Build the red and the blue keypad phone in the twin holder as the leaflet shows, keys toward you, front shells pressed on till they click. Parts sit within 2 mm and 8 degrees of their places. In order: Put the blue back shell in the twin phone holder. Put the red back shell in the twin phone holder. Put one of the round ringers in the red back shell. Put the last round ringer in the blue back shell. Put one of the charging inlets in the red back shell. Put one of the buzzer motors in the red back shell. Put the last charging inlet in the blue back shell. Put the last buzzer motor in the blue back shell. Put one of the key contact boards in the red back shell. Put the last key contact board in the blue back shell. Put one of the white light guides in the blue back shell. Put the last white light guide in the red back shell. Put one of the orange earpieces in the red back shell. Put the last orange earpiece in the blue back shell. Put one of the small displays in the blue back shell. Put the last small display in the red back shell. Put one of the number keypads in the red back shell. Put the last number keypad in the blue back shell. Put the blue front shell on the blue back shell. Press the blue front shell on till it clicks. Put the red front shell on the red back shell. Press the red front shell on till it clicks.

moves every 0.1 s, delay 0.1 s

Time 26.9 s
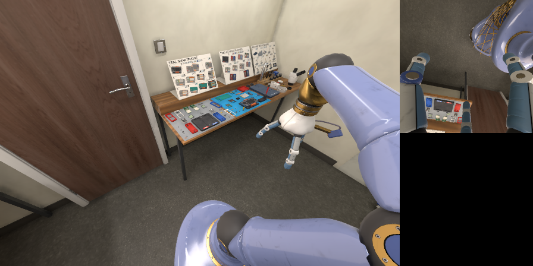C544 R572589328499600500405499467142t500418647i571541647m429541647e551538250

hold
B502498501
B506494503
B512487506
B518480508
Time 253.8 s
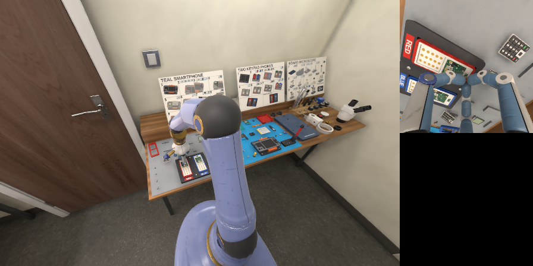C544 R475654359500600501467499594005t500489632i509505632m491505632e509542305

R500505500
R500509500499500501500
hold
R501502500
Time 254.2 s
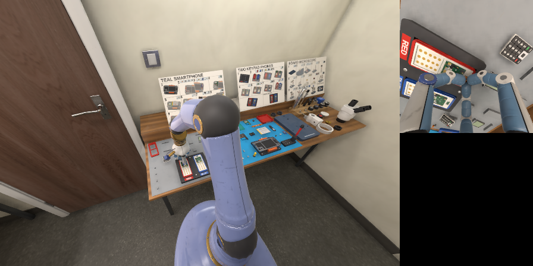C544 R475657359499600500467500594005t500489632i509505632m491505632e509542306

hold
R500500500
Ri497498498m503500498
Rt500501500i499499500m501500500
Rt500499500i501500500m499500500
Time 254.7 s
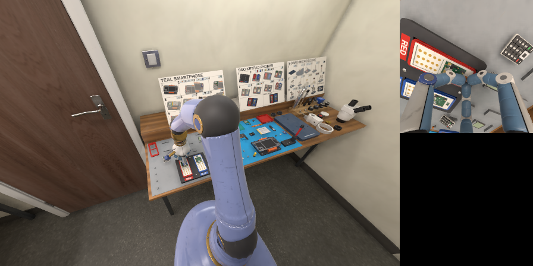C544 R475657359499600500467500594005t500489632i509505632m491505632e509542306

Rt500498500i501501500m498500500
Rt500497500i502501500m498501500
Ri502502500m497502500
R500499500
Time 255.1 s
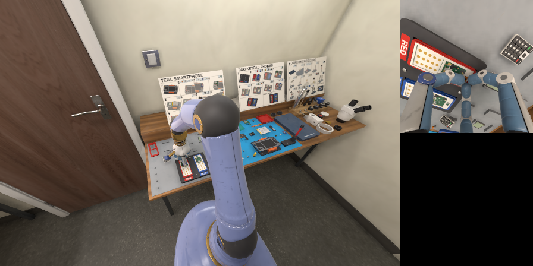C544 R475657359499600500466500594007t500488632i510505632m490505632e509542306

R500496500i501501501m498501501
R500492500
R500489500500500499500i501500501
R500488500t500499500
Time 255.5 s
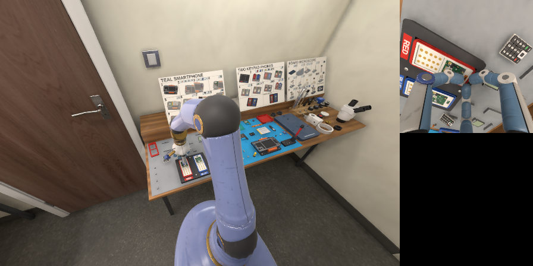C544 R475655359499600500466500594012t500486632i512507632m488507632e509542305

R500492500
hold
hold
R508497504500512500500t500499501i501501500m499501500
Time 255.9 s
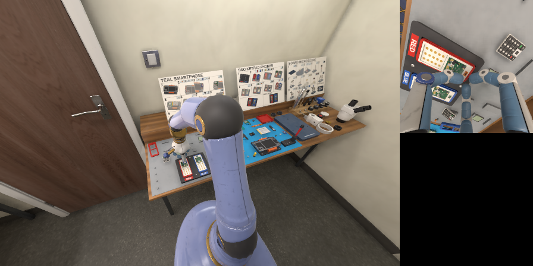C544 R475652359500600500466500594012t500486632i512507633m488507633e509541304

R518494507500526500500
R527493510501539500500
R532494512501547500500
R534496513500550500500
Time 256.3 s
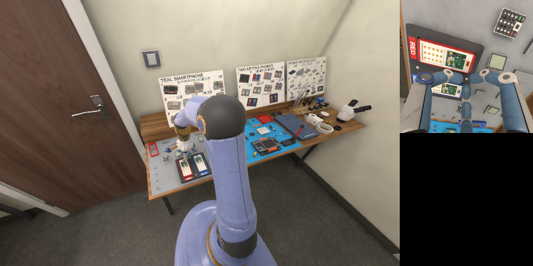C544 R480650361500600500491500600014t500485633i513507633m487508633e511540303

R535498513500551500500
R535499513500552499500
R535499513500552499500
R535500513500552499500
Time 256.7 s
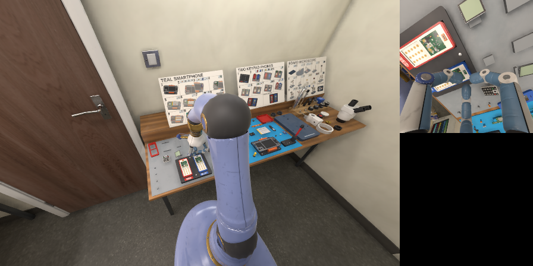C544 R496649368500600500567500574015t500485633i513508633m487508633e513540303

R535500513501551499500
R534500513501550499500
R535500513501551500500
R535501513501552500500
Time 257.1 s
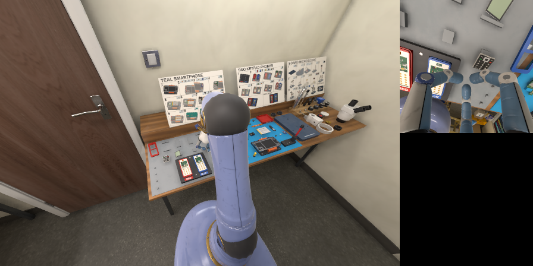C544 R511649374500600500600500507015t500485633i513508633m487508633e513541306

R535501513501552499500
R535504513500551499500
R532506512500548499500
R526506510500538499500
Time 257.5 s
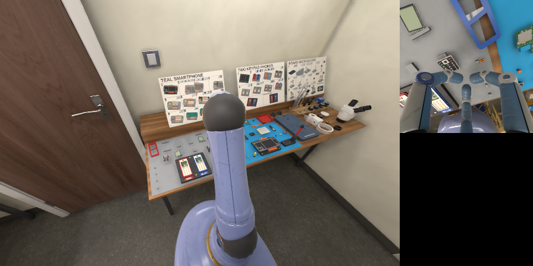C544 R526650379500600500577500437015t500485633i513508633m487508633e513544312

R518505507501527499500
R509503503501514500500
R503501501
hold
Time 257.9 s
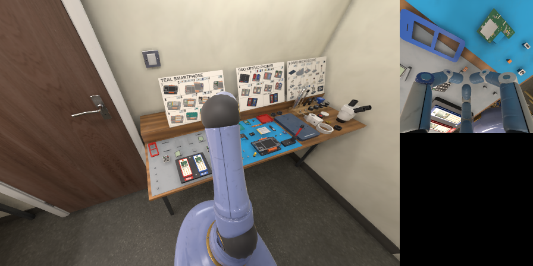C544 R534652382500600500545500411015t500485633i513508633m487508633e512547316

hold
R499510500500501500500
R499521501
R500524501
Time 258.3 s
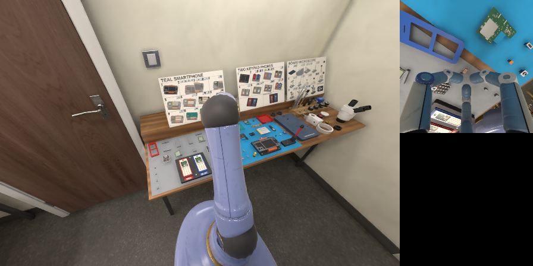C544 R534655383500600500543500410015t500485633i513508633m487508633e512548317

R500519500
R500511500
hold
hold
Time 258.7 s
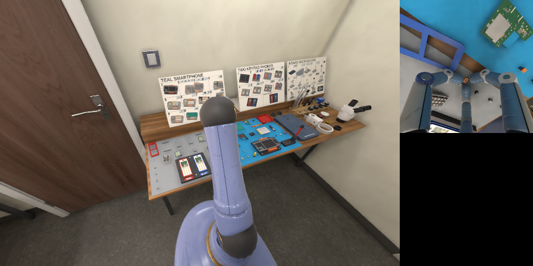C544 R534662383500600500543500410014t500485632i513508633m487508633e512551321

R500500500t500503500i498498500m502499500
Rt500505500i496497500m504497500
hold
R500499500t500501499i498499499m502499499
R500495500t500503498i495498497m505497497
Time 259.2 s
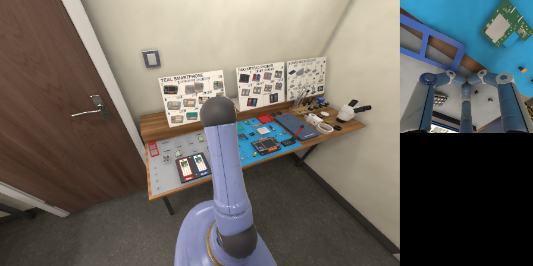C544 R534662383500600500543500410006t500489632i510505633m490506633e512551321

R500490500i495498497
R500486500
R500486500t500498502i502501502m498501502
R500490500t500499502i502501502m499501502
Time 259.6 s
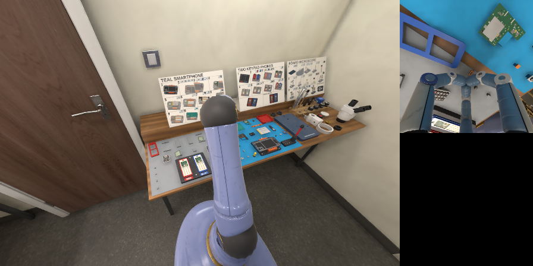C544 R534657383500600500543500410001t500491631i507504631m492504631e512550319

hold
hold
hold
R500493500t500494500i505503500m495503500
R500488500
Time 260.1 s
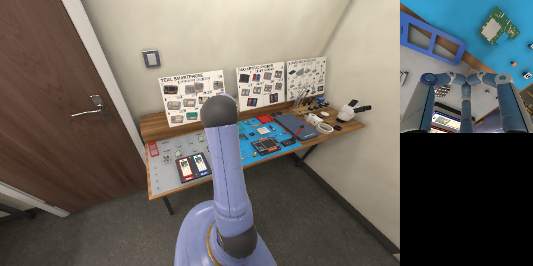C544 R534656383500600500543500410004t500490633i509505632m491505633e512549318

R500490499i504502500
R500496500
hold
hold
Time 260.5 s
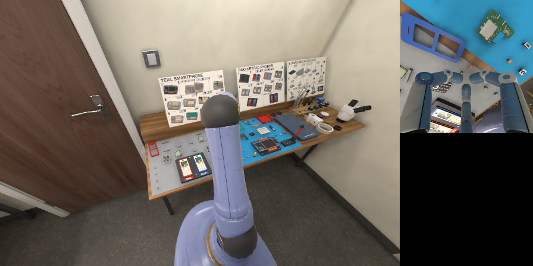C544 R534652383499600500543500410015t500484633i513508633m487507633e512548317

R506510500500498500500
R511519500500497500500
R510523500500497500500
R504520499
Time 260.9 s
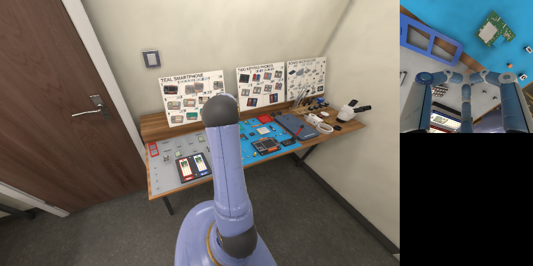C544 R535655383500600500545500411015t500484633i513508633m486508633e513549319

R501512499
hold
hold
hold
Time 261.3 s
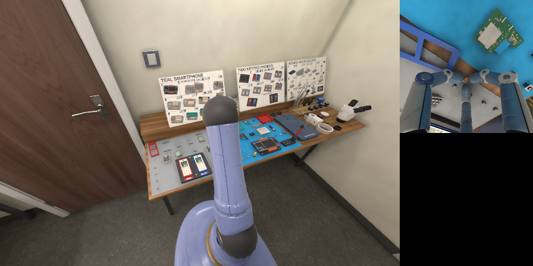C544 R537661383500600500547500412015t500485632i513508633m486508633e513551322

Rt500505500i496498500m505498500
hold
Rt500502500i498499500m502499500
Rt500502499i497498498m503498498
Rt500503499i495497497m504497497
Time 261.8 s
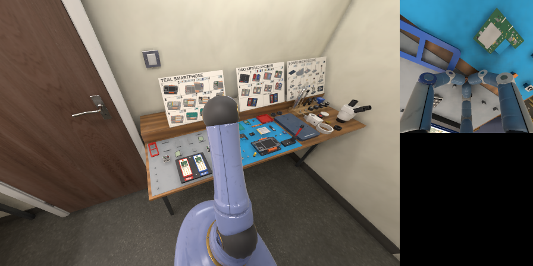C544 R537661383500600500547501412007t500489632i510506633m490506633e513551322

Rt500503499
hold
hold
hold
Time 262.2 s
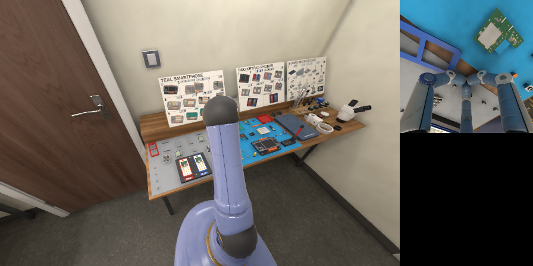C544 R537661383500600500547501412005t500489632i509505632m491505632e513551322

hold
R499499500
R500494500
R500488500
R500484500
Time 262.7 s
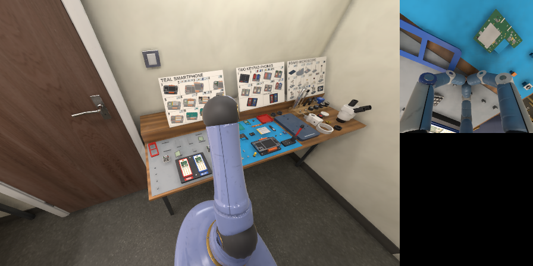C544 R537660383500600500547500412005t500489632i509505632m491505632e513551321

R500487500
R500494500
hold
hold
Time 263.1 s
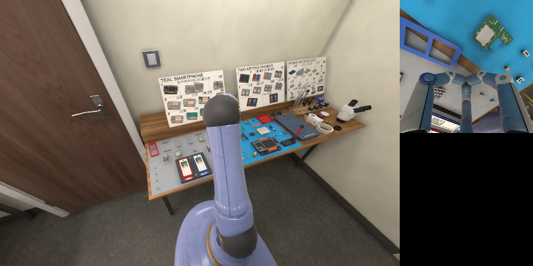C544 R537656383500600500547500412005t500489632i509505632m491505632e513549319

hold
R498491499500496500500
R495484498500490500500
R489485496500479500500
R484491494500468500500
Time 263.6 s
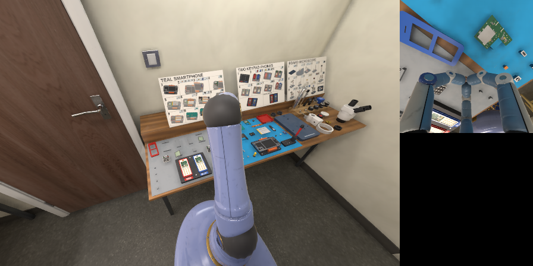C544 R536652383500600500552500415005t500489632i509505632m491505632e514547317

R482495493499462500500
R481498493499461500500
R480499493500461500500
R481500493500461500500
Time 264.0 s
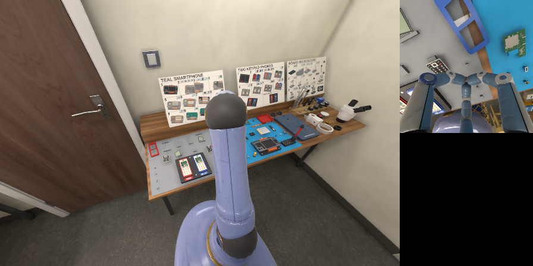C544 R529650380500600500587500451005t500489632i509505632m491505632e515544312

R481500493499461500500
R481500493499461501500
R481500492499461501500
R481500492500461501500
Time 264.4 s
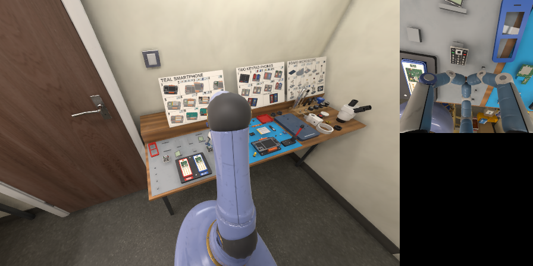C544 R521650377500600500600500507005t500489632i509505632m491505632e516543309

R481500493500462500500
R481499493499462500500
R481500494499462500500
R481500493499461501500
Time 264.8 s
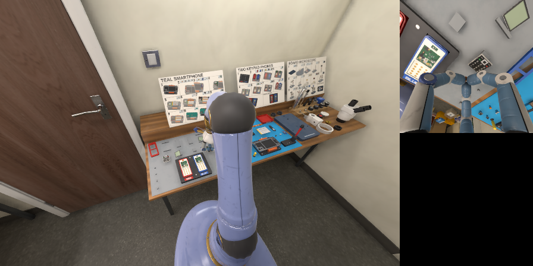C544 R513650373501600500580499560005t500489632i509505632m491505632e516541307

R481500493500460501500
R481501493500461501500
R481503493499462500500t500503498
R481505493499462500500
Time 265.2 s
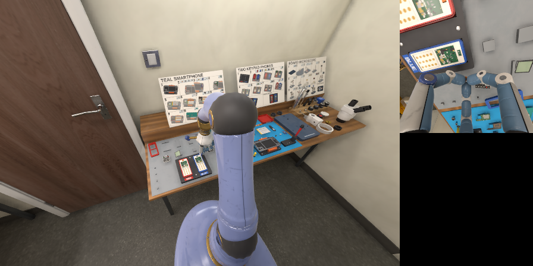C544 R505650370500600500534500594005t500489632i509505632m491505632e516540305

R482507493500464501500
R484508494500467501500
R488507495500475500500
R491505497500483500500
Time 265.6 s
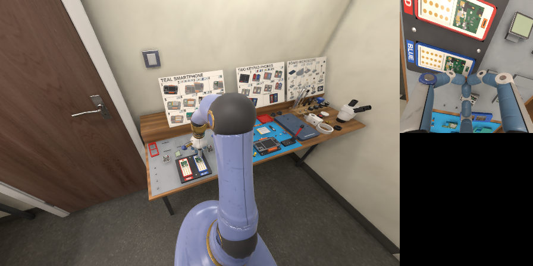C544 R497653368500600500482500598005t500489632i509505632m491505632e516541306

R495502498500491501500
hold
R500500500500500500500
hold
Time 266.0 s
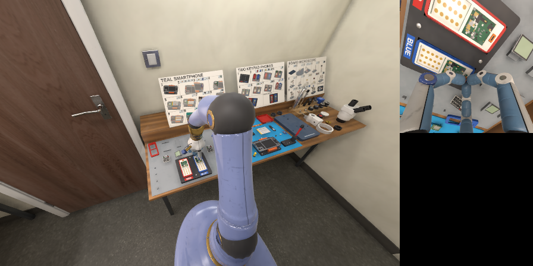C544 R495654366499600500466500594005t500489632i509505632m491505632e516541306

hold
R501505500
R501509501
R500507501
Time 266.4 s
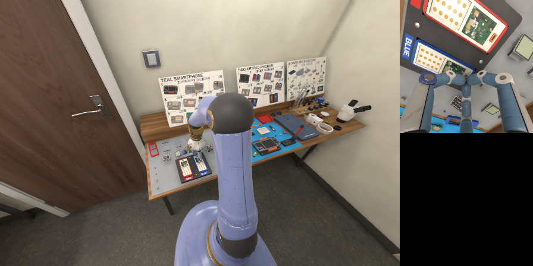C544 R495656367500600500466500594005t500489632i509505632m491505632e516541307

hold
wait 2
Rt500502499i498499499m501499499
Rt500500501i499500500m501500500
Rt500499500i501501500m499501500
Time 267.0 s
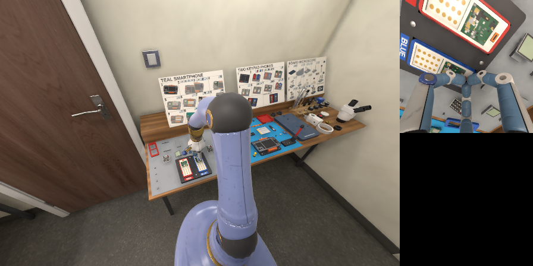C544 R495657367500600500466500594005t500489632i509505632m491505632e515542308

Rt500498500i502501500m498501500
Rt500497500i503502500m497502500
hold
Ri502501500
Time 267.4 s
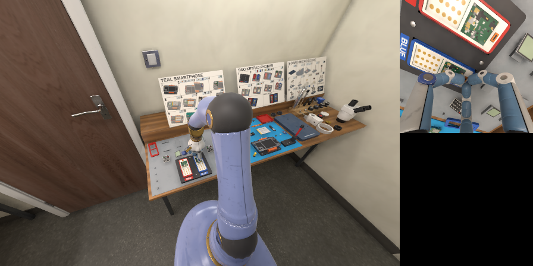C544 R495657367500600500466500594007t500488632i510506632m490506632e515542308

Rt500499500
R500498500
R500494500
R500490500
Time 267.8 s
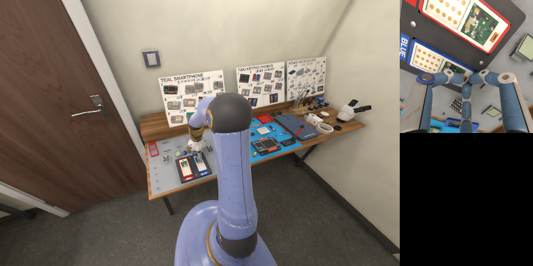C544 R495657367500600500466500594012t500486633i512507632m488507632e515542308

R500488500
R500490500
R500495500
hold
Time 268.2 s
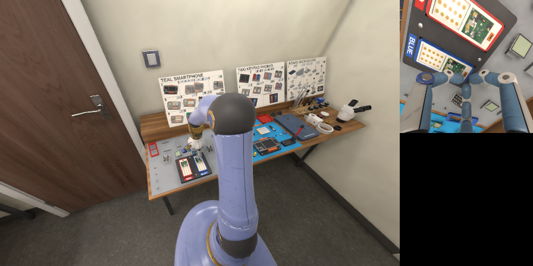C544 R495652367500600500466500594012t500486633i512507632m488507632e516541305

hold
R502498510500501500500t500494500i505503501m495503501
R504495522500503500500t500489500i510506500m490506500
R506496533500504500500t500485500i514508500m486508500
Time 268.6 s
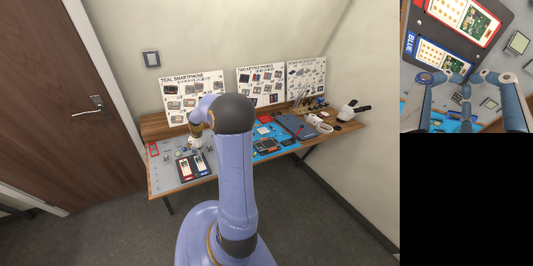C544 R495651370500600500467500594018t500482633i514508633m486508633e516541306

R507497538500505500500t500488500m488506500
R508499541500506500500
R508500543500506500500
R508502541501505500500m499501500
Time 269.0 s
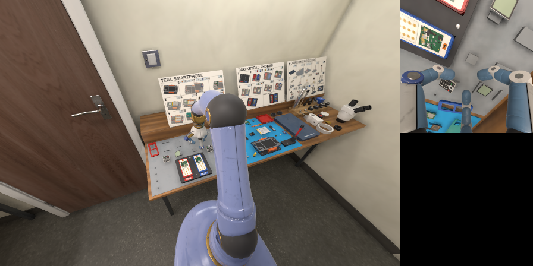C544 R498650386500600499474501597046t500469633i526515632m473515633e515547316

R508503538501505500500
R505503530501504500500
R504504522501503500500
R502503512
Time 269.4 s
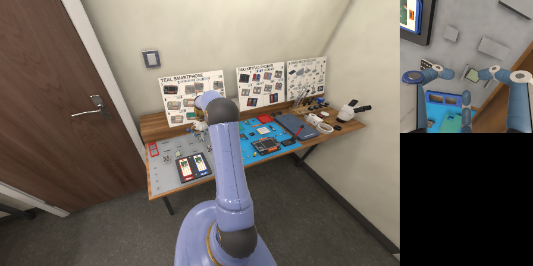C544 R500651400500600499481501598047t500468633i527516632m473516633e515555327

R501501504
hold
hold
R500501500498500499500
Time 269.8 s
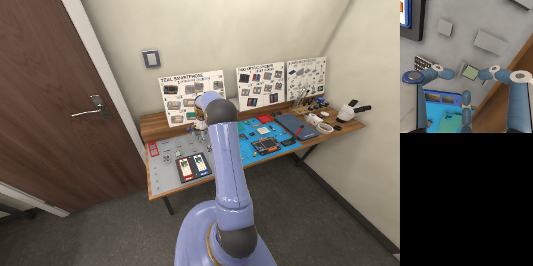C544 R501652402500600500482500598047t500468633i527516632m473516633e515557329

R500503500494501498500
R500506501492501498500
R500508501492500499500
R500509500492500499500
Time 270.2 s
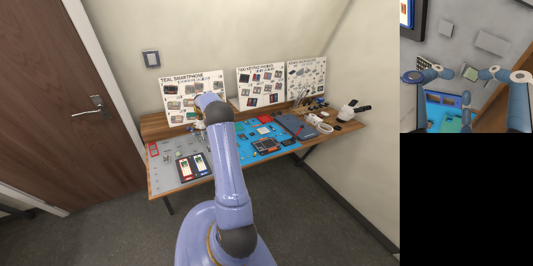C544 R501654402502600491482509598047t500468633i527516632m473516633e514561332

R500511499492500499500
R500514500494500499500
R500515500497500499500
R500510500
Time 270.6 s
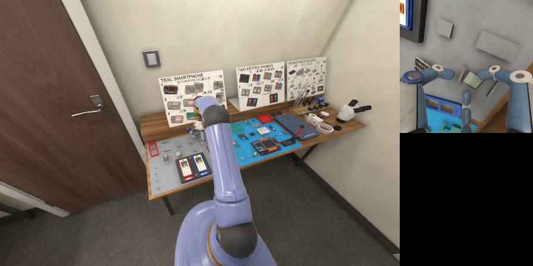C544 R501658402503598482482518597047t500468633i527516632m473516633e513568338

hold
hold
Rt500502500i498499501m502499501
Rt500504500i496498501m504498501
Rt500504500m504498500
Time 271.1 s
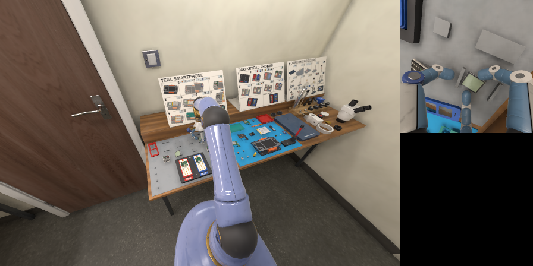C544 R501661402504598482483519597046t500469633i527515632m473515632e513570339

Rt500503500i496498500m505497500
Ri499500499m501499499
Rt500503499i496498498m504498498
Rt500504498i495497497m505497497
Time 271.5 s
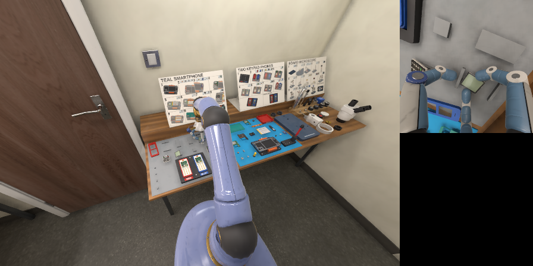C544 R501661402504598482483519597037t500473633i523513633m477513633e513570339

Rt500504498
Rt500502499i495498498m505498498
hold
hold
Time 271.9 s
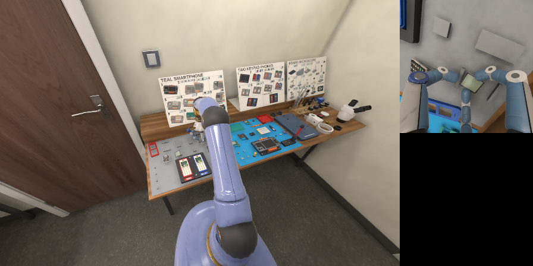C544 R501661402504598482482519597033t500477631i523511632m478512632e513570339

hold
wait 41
R500496499502500501500
R500492499504500501500
R500490499506500501500
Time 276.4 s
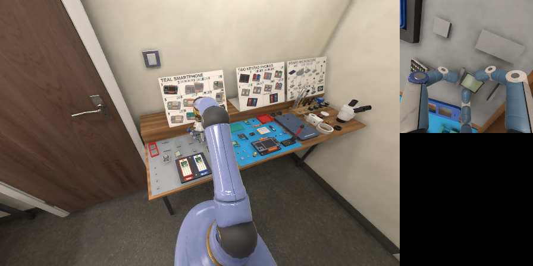C544 R501661402504598482482519597033t500477631i523511632m478512632e513569338

R500491499507500501500
R500493499507500501500
R500494499507500501500
R500495499507500501500
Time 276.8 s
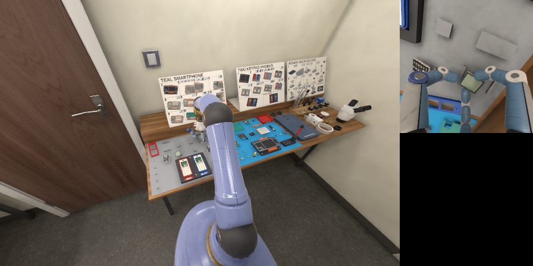C544 R501657402502600492482508598033t500477631i522511632m477511632e514563334

R500496499506500501500
R500498500504500501500
R500499500
hold
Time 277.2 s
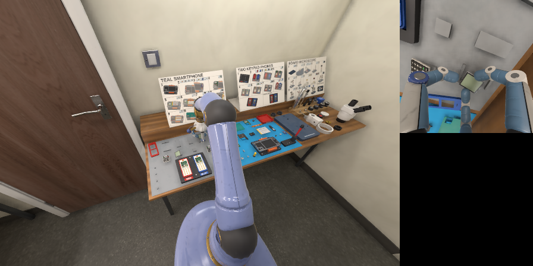C544 R501655402500600500482500598033t500477631i522511632m477511632e514558330

hold
R500489498499500500500
R500480493498499500500
R499481478494498498500
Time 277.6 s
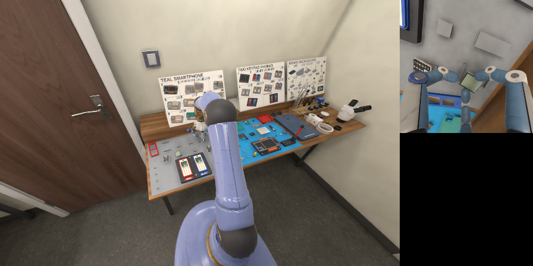C544 R501652401500600500482500598033t500477631i522511632m477511632e515557329

R497490463490496497500
R496495453487495497500
R496498450486495497500
R496500451486495497500
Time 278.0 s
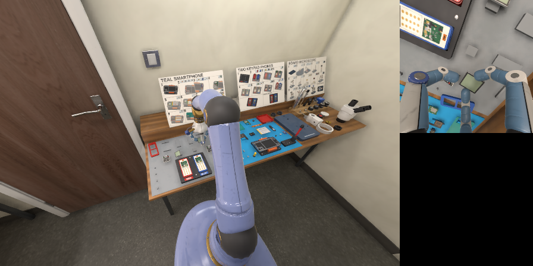C544 R500648385504599486477514596033t500477631i522511632m477511632e514552323

R496502451486495497500
R496506453486496497500
R496510457487496497500
R497511469490497498500
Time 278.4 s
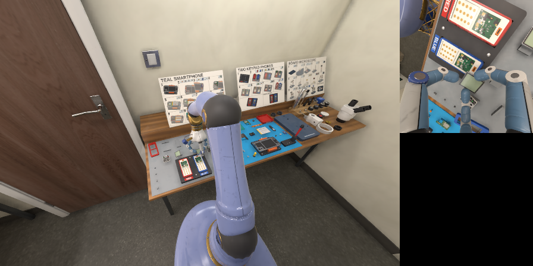C544 R498650365510595469471533590033t500477631i522511632m477511632e513548318

R499510480494498499500
R500507490497499500500
hold
hold
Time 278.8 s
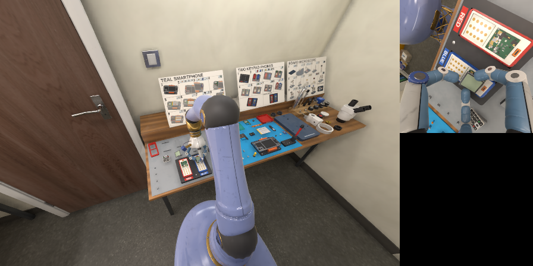C544 R498653357512592462469540587033t500477631i522511632m477511632e512549318

hold
R500503500499500502500
R500507501499500503500
R500506501500500503500
hold
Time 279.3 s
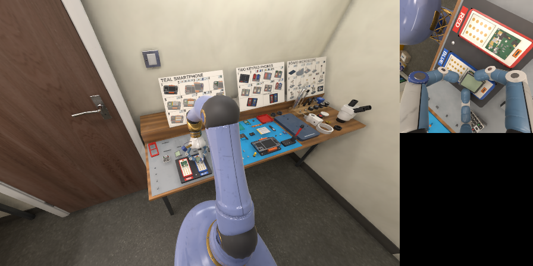C544 R498655357510592461468540586033t500477631i522511632m477511632e512549319

R501500500500500500500
R502500501500500498500
R501500501501500496500
R499500500502500496500
